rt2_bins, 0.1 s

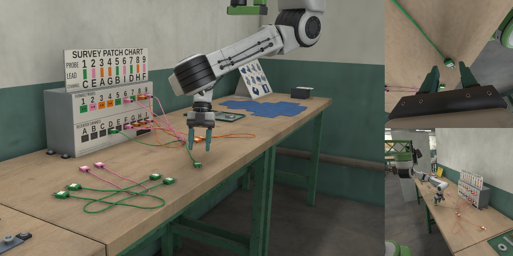R 621 78 61, -14 35 -93, -92 -38 0, 49. Base. Camera -16 1195 449, 50 -83 -24, -86 -52 2

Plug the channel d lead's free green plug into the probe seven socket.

0 128 128 127 128 128 128 123 128 128 128
